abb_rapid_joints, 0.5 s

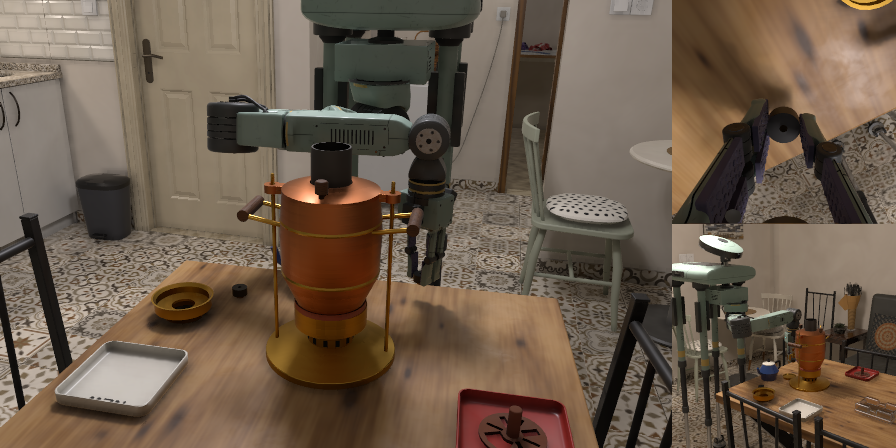R joints 44 96 -83 136 -81 90 -58, 529 140 62, 0 0 -100, -50 -87 0, 26. Torso joints 599. Base. Camera 1523 215 522, -91 -22 -35, -23 97 1
MoveAbsJ [43.7,96.0,-83.1,135.7,-81.0,90.3,-57.8], vmax, fine, tool0;
g_MoveTo 25.9;
Set_torso [599.1];
Set_base [0.0,0.0,0.0];

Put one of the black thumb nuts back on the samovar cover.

MoveAbsJ [43.5,100.1,-71.5,132.2,-70.1,96.3,-68.0], vmax, fine, tool0;
g_MoveTo 18.3;
Set_base [-0.1,-0.1,0.0];
